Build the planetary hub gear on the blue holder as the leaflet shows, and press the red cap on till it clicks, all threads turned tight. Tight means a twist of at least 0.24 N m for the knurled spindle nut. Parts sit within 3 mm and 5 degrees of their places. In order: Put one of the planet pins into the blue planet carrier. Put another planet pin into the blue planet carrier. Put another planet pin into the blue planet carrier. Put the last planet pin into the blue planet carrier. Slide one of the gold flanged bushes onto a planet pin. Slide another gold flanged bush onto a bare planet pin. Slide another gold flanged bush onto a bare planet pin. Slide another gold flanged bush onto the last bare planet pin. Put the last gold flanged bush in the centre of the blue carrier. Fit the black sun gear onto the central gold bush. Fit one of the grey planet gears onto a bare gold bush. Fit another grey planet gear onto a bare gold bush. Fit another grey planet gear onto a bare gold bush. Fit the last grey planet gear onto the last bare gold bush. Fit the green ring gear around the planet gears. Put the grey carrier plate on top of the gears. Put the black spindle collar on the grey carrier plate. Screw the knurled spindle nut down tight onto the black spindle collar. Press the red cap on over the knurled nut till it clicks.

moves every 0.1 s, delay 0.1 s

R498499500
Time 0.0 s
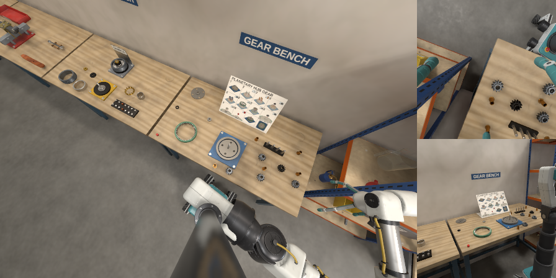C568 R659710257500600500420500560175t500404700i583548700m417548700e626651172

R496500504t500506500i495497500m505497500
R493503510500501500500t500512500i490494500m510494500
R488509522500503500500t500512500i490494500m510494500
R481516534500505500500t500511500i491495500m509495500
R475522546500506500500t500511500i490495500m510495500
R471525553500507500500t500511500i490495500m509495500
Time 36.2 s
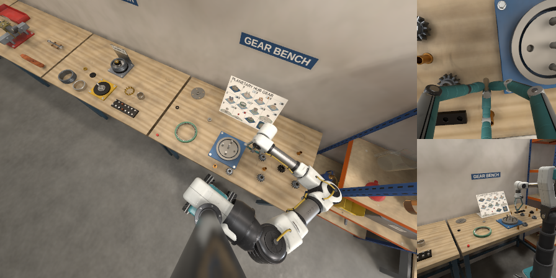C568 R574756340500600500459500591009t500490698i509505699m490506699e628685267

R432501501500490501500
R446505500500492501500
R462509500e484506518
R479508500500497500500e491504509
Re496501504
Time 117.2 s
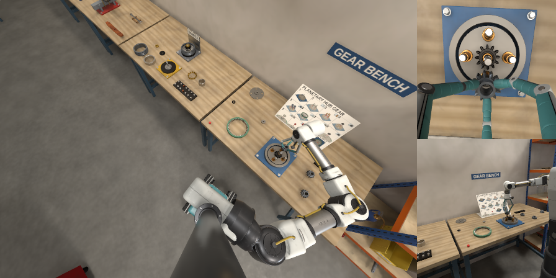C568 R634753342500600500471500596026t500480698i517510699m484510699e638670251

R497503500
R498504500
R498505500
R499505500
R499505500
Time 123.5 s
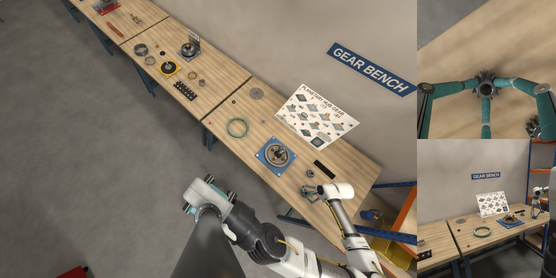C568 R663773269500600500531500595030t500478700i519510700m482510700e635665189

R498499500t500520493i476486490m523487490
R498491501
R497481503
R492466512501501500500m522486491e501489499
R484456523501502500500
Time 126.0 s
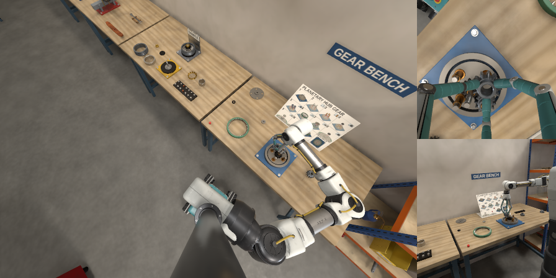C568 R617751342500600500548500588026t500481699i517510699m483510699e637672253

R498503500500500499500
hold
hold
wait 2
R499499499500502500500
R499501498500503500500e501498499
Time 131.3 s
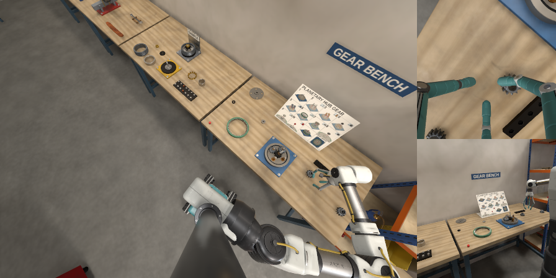C568 R673754284500600500563500578042t500472699i524514699m476514699e639664200

R549508446500504499500
R548508446500504499500
R549508446500504499500e498496492
R549508447499504499500
R549508447499504499500
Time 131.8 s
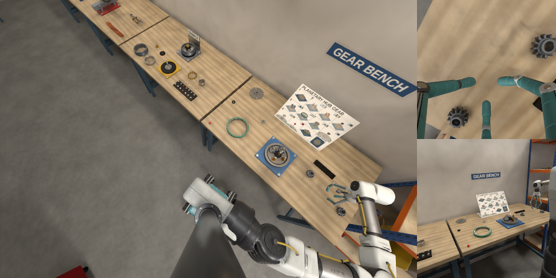C568 R693759263500600500567500574042t500472699i524514699m476514699e636663193

R546510449
R542512453500503500500
R533513463
R522514475500502499500
R511510487
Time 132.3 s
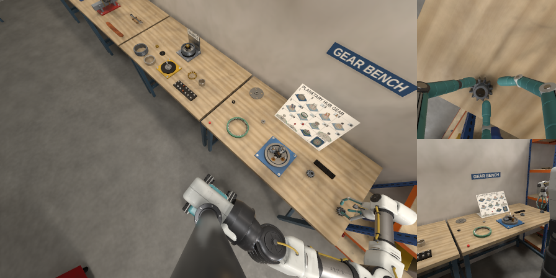C568 R711763244499600500570501571042t500472699i524514699m476514699e637664195

hold
hold
R498499499
hold
hold
hold
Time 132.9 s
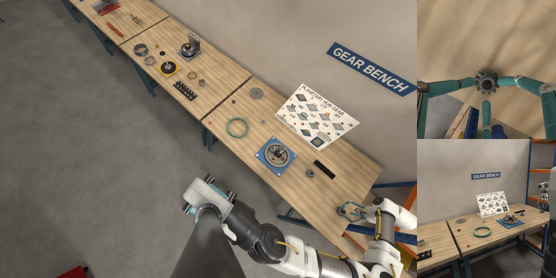C568 R714766241500600500571500570042t500472699i524514699m476514699e637665196

hold
R497497500
hold
hold
R498498500
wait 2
R499505501
R501512502
R501518502
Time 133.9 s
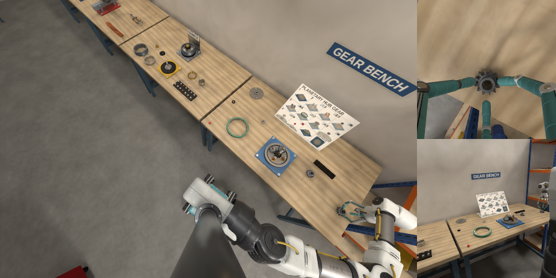C568 R714766241500600500571500570042t500472699i524514699m476514699e637665196

R500519502t500501501i498499501m502499501
R499514500500500500500t500503501i496498501m504498501
Rt500504500i496498500m504498500
Rt500505500i495497500m505497500
R497500500t500505500i495497500m505497500
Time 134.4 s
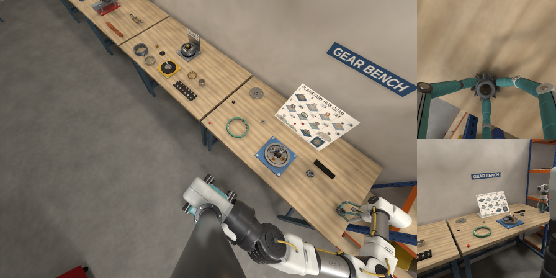C568 R715773241500600500571500570036t500475700i521512700m479512700e637668200

Rt500505500
Rt500500499i495497500m505497500
Rt500505499i493495498m507496498
Rt500513496i485490494m515491494
Rt500520494i477486490m524487490
Rt500520493i476485489m524486490
R497498500
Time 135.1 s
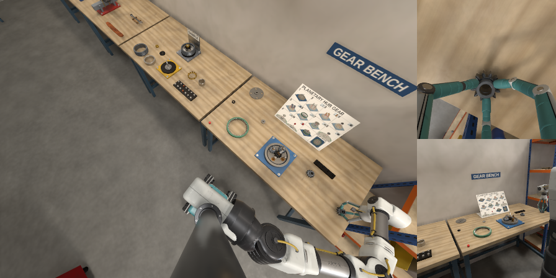C568 R715773241500600500571500570026t500480699i516510700m483510699e638668200

R496491501
R493482504
R482474514m524486490
R469470525
R455473537
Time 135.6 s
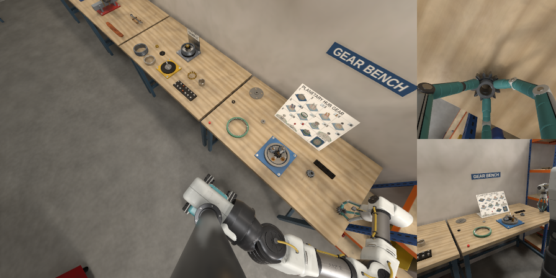C568 R712769243500600500571500570026t500480699i516510700m483510699e637667198

R447478543
R443483547500501501500e499493495
R442486548
R442487548
R441488549
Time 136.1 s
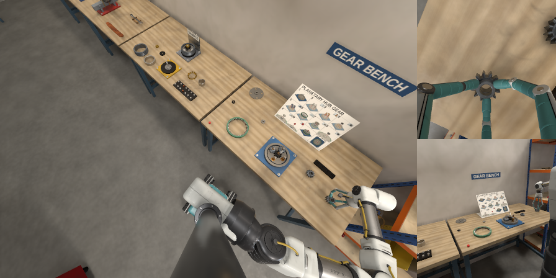C568 R692762261500600500572500570026t500480699i516510700m483510699e635663192

R442487549501501500500
R441487549
R442488548i477484489
R441488548e507503523
R441488548500501501500
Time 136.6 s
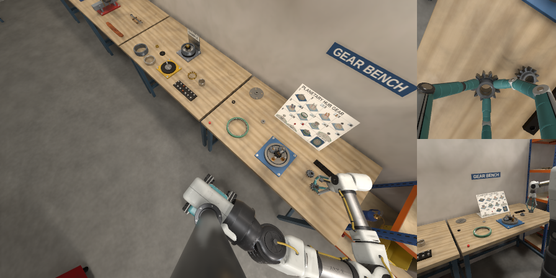C568 R670758280500600500572500569026t500480699i516510699m483510699e637664196

R442487549
R442488548
R441488549
R441488548500501500500
R441488549
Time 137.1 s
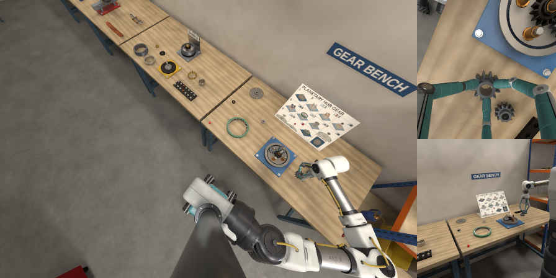C568 R647754299499600500573500568026t500480699i516510699m484510699e640666207

R442488548e503507547
R442488548e502504548
R443490547
R447492544
R457499534500501500500
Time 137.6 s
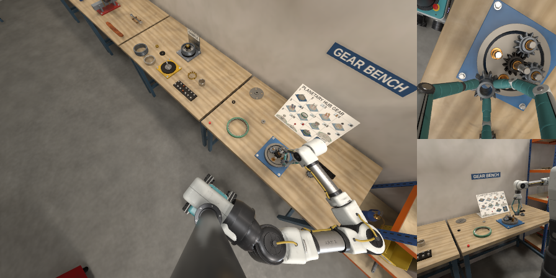C568 R626750318500600500573500568026t500480699i516510699m484510699e641669226

R470504524
R482505513
hold
hold
R498499500
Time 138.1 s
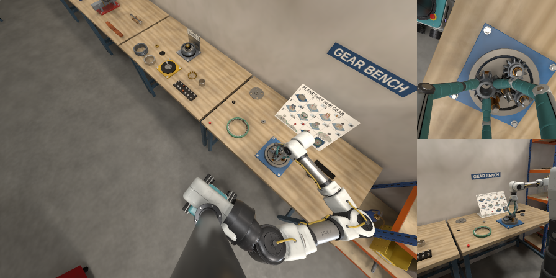C568 R616752326500600500574500567026t500480699i516510699m484510699e640672237

hold
Rt500518494m524485489
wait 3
R499498500
hold
hold
R499499500
R500501500500499500500i476485489m523485490
R500502500500498500500
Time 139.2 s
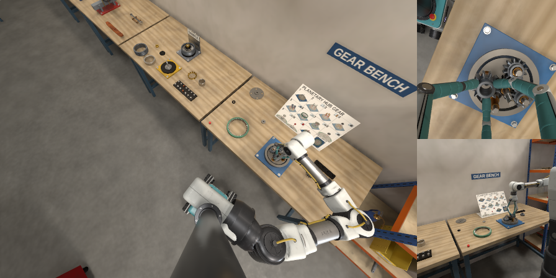C568 R617752326500600500574500567026t500480699i516509699m484510699e640672238

R500504500
R499504500
R498505500
R498505500
R498505500
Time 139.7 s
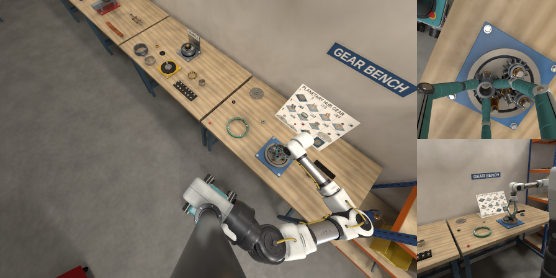C568 R617754326499600500573500568026t500479699i516509699m483509699e640673238

R499505500
R499505499
R499505499
R498505499
R498505500
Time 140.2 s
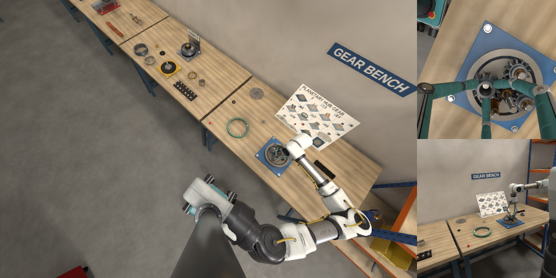C568 R617757326499600500573500568026t500479699i516509699m483509699e640674238

R498505500
R498505500
R499505500
R499505500
R499505500
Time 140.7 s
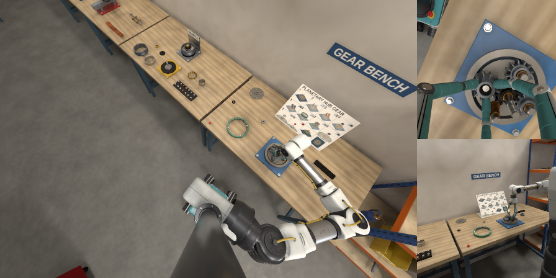C568 R617760326499600500573500568026t500479699i516509699m483509699e639676238

R499505499
R499505499
R499505499
R498505499
R498505500
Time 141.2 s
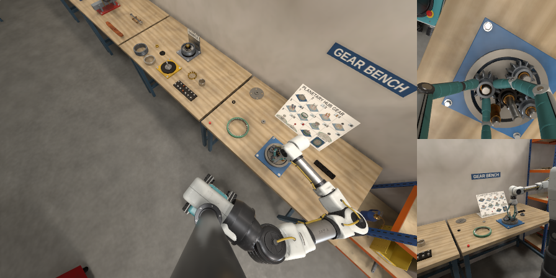C568 R617762326499600500573500568026t500479699i516509699m483509699e639677238

R499505500
R499504500
hold
hold
R498501499500500499500t500514496i482488493m518489493
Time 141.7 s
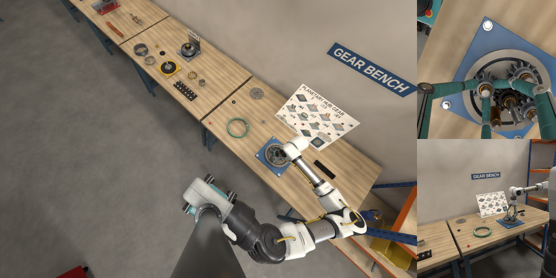C568 R617764326500600500573500568026t500479699i516509699m483509699e639678238

R499499499t500505499i494496498m506496498
R499492498t500499500i501500500m500501500
R501484496500501500500e503490494
R508475485500504500500t500499500i500500499m499500500e506484481
R518471471500507500500t500499500i500501500m498500500
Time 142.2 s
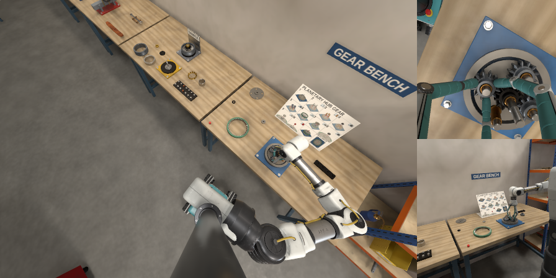C568 R617763326500600500573500568030t500477699i518510700m483510699e639677237

R530481459500511500500t500494500i506504500m494503500
R543494454500514500500i507504500m494504500
R554505459500515500500
R562510466499516500500m498502500
R568512475499517500500e499495474
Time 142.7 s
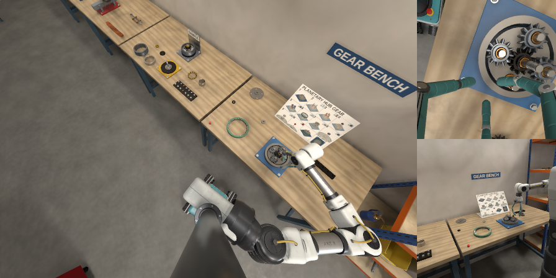C568 R630758312500600501582500557042t500472699i524514699m476513699e641672222

R571512481500517499500e500494485
R573511484500517499500
R572511487500516499500
R570511488500515499500
R566510489500514499500
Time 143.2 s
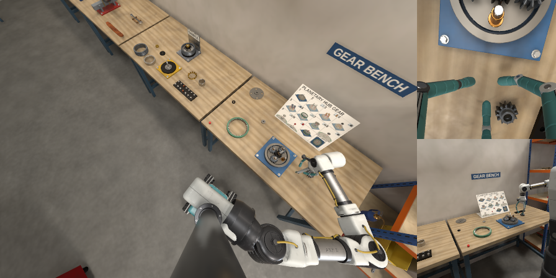C568 R658763304500600500593500537043t500472699i525514699m476514699e641670216

R554508491500511499500
R540505493500508499500
R523503496
R511500498
hold
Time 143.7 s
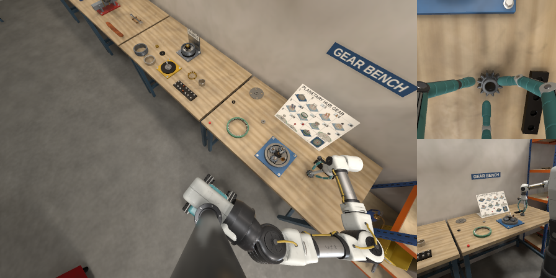C568 R679767301500600500597500523044t500472699i525514699m476514699e640672219

hold
hold
hold
R499506501
R500512501501500500500
R499518501
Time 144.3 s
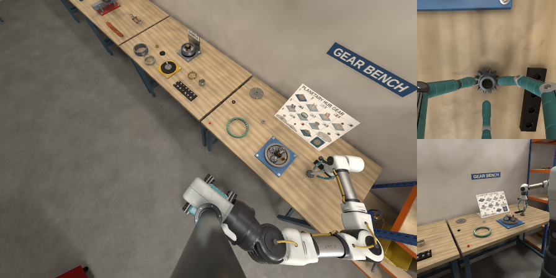C568 R680767301500600500597500523044t500472699i525514699m476514699e641672220

R499518500t500502500i498499500m502499500
R499514500t500504500i496498500m504498500
hold
Rt500504500i497498500m504498500
R498500500t500504500i497498500m504498500
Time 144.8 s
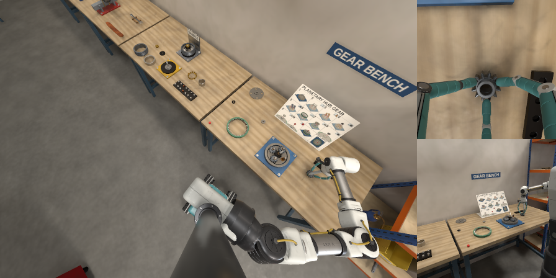C568 R680773301500600500597500523036t500475699i521512699m479512699e640675221

Ri497498500m504498500
Rt500504500i497498500m504498500
Rt500499500i497498500m500501500
Rt500500501i499500500m501500500
Rt500507498i491495497m510494497
Rt500515495i482490493m520489493
R499498500t500520493i476486490m525486490
R498490500t500512496i484491494m517491494
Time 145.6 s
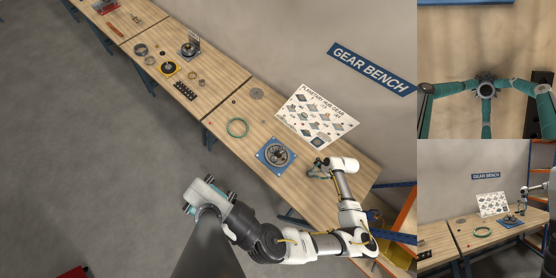C568 R680774301500600501597500523027t500480699i517510699m482510699e640675222

R497480501499500500500
R490464504499501500500t500512496i483490494m518489493e503485497
R480452509t500514496i481488493m520488492
R466449517500502500500t500516495i479487491m523486491
R453454524500503500500t500517494i477487490m524486490
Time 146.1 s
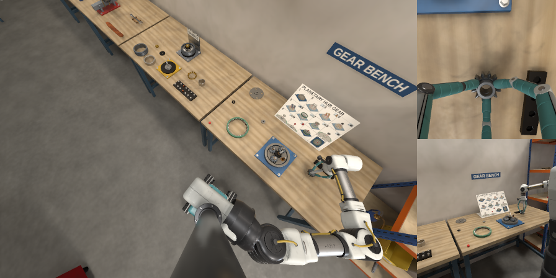C568 R678766302500600500597500522027t500480699i516510699m483510699e640671220

R443464529500504500500
R437474532500504500500i477487491
R434481534500504501500e500500519
R433486535500504501500e500500525
R434490534500504501500
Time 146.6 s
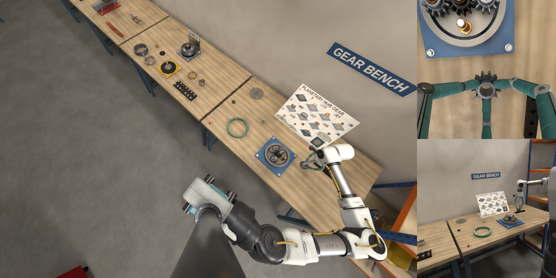C568 R657752313500600500598500518026t500480698i516510699m483510699e641669223

R438494532500503500500
R450500525500502500500
R464505517
R479505509
hold
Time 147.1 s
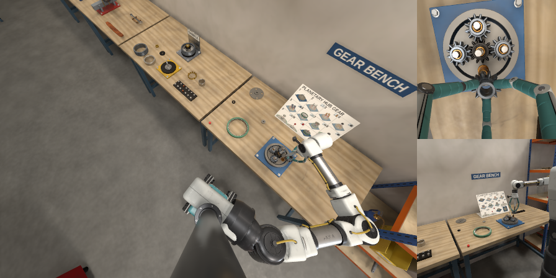C568 R636751325500600500599500514026t500480698i516510699m483510699e641671233

hold
R498499500
hold
hold
hold
R498499500
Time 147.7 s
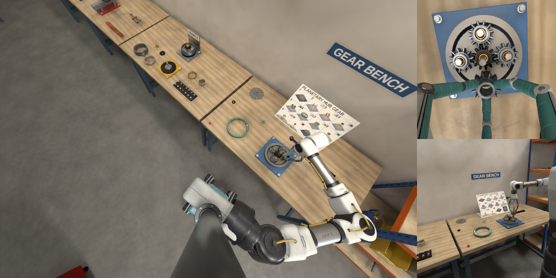C568 R634753326500600500599500514026t500480698i516510699m483510699e640672234

R498501500
R498503500
R498504500
R498505500t500516496m524485490
R498505500
R498506499
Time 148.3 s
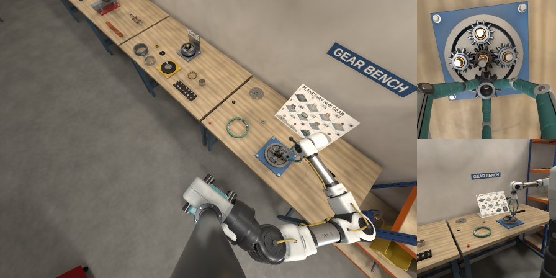C568 R633754326500600500599500514026t500480698i516510699m483510699e640673235

R499506499
R499506499
R498505500
R498505500
R498505500
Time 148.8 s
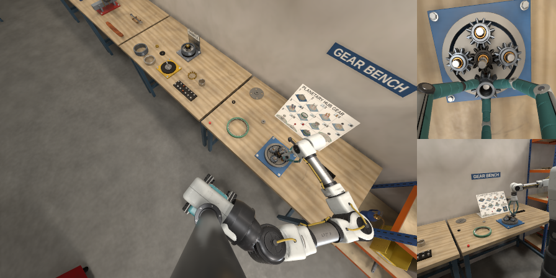C568 R634757326500600500599500514026t500480699i516509699m483510699e640674235

R499505500
R499505500
R499505500
R498505500
R498505499
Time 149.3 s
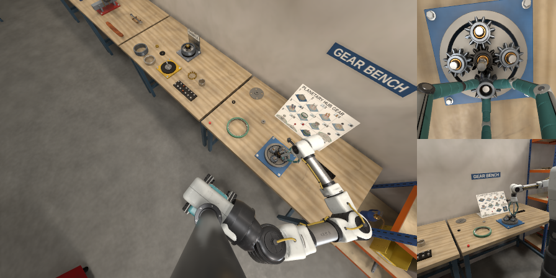C568 R634760326500600500599500514026t500480699i516509699m483510699e640675235

R498506499
R498506500
R498505500
R498505500
R499505500
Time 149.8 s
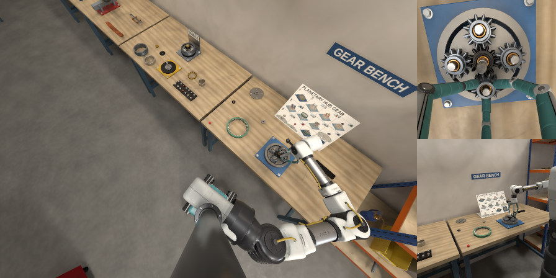C568 R633763326500600500599500514026t500480699i516509699m483510699e639677235

Re500499500
hold
hold
hold
hold
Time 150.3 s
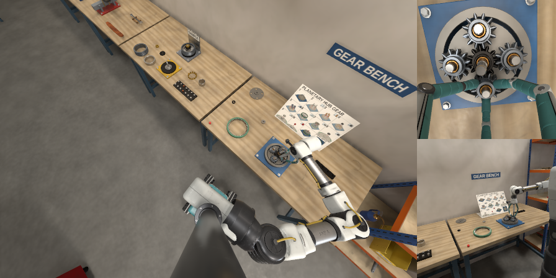C568 R634765326500600500599500514026t500480699i516509699m483509699e639677236

Rt500509498i489493496m513493496
R498499499t500501500i500500501m500500501
R498494499t500499500i501501500m499501500
R499488499t500498500i501501500m499501500
R499475500i501501499m499500499
R499464500t500498500i502501500m498501500
R498456500t500497500i504502500m497502500
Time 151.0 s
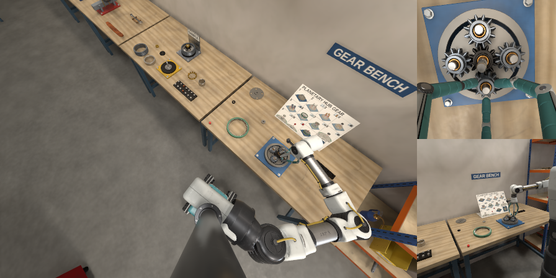C568 R634761326500600500599500514031t500477699i518511699m481511699e640676235

R498454500m497502500
R498461500
R498470500t500499500i501501500m499501500
R499482500
R499490500
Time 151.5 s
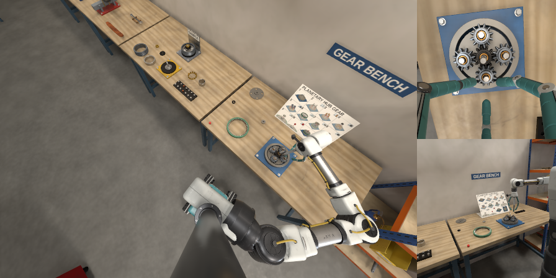C568 R634746326500600500599500514039t500474699i522513699m478513699e641670234

hold
hold
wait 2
Rt500495501i505503501m495503501
Rt500470503i526515503m474515503
Rt500436497i556532497m444532497
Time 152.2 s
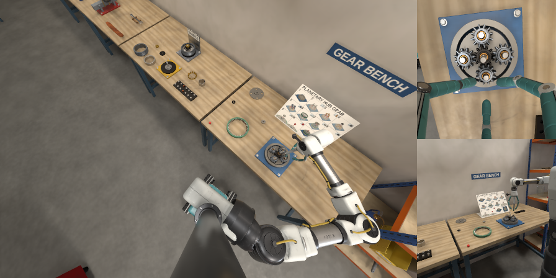C568 R634745326500600500599500514041t500473700i523514699m477513699e641669234

Rt500428490i571541485m429541485
Rt500436481i558533480m442533480
hold
hold
hold
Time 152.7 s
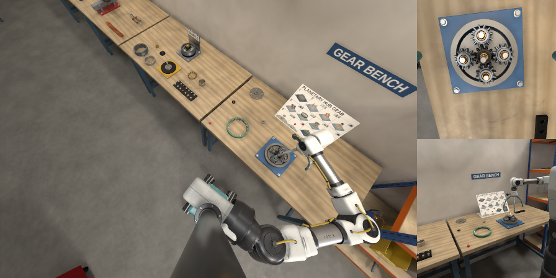C568 R634745326500600500599500514175t500379685i605561684m395560684e641669235

hold
R492499505t500506502i495497502m506497502e500498505
R485500512t500512506i490494507m511494507e499499512
R472502523t500512506i489494508m510494507e496503525
R462504532t500510506i490494508m510494508e493507535
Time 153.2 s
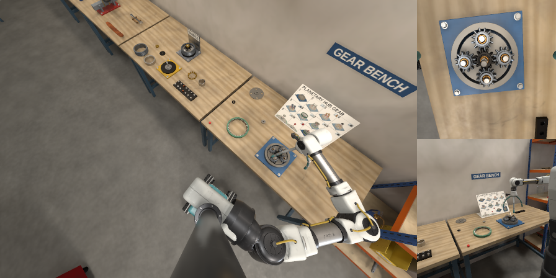C568 R631745328500600500599500514175t500384687i601558687m400558687e641669236

R453505540t500506504i495497504m506497505e490508543
R448506545t500504503i496497503e486509550
R445506547t500504503i496498503m504498503e483509552
R443506548t500504503i496498503e479509555
R443506548t500505502i494497503m507496503
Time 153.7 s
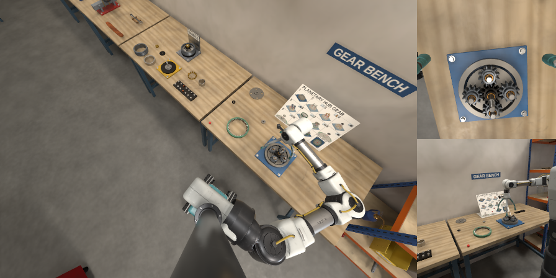C568 R613747344500600500599500514175t500394694i591553694m409553694e637671254

R443505548t500502501i499499501m501499501
R444505548t500505502i494496503m506496503
R444506548t500511504i486492505m514492505
R444506548t500498499i502501499m498501499e463505551
R443507548t500494498e459504551
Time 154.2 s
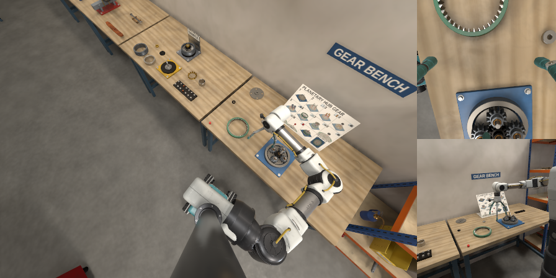C568 R592750363500600499599500514173t500405698i579546699m421545699e626675275

R444507547e456503549
R444510547i503502499e452504547
R446515546
R448523544
R455533537
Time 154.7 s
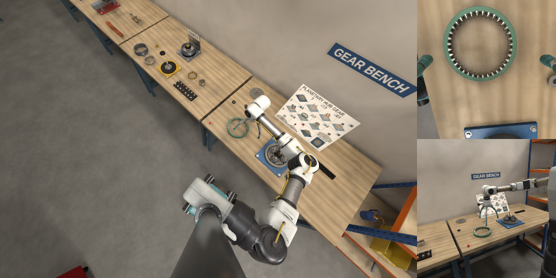C568 R571755382500600499599500514175t500396695i590552695m411551695e608677295

R463540530
R476539519
R486532510
R494520504
hold
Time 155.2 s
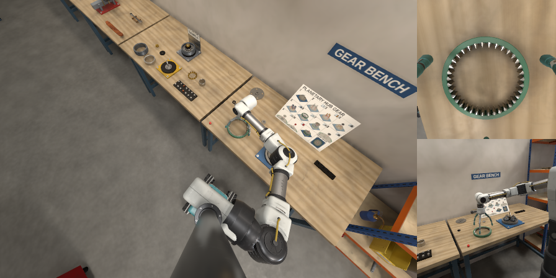C568 R560769391500600499599500514175t500396695i590552696m411551695e591683305

hold
hold
hold
R499507498
R498514498e496504500
R498520498
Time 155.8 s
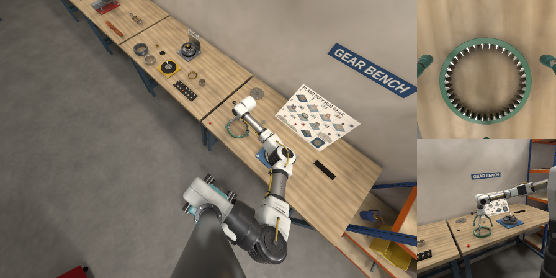C568 R560771391500600500599500514175t500396695i590552696m411551695e589685305

R498520499t500503502i497498502m501500501
R498515499t500505503i495497503m503498502
R499509499t500505503m504498503
Rt500506502i496498502m504498502
Rt500506501i497498501m504498502
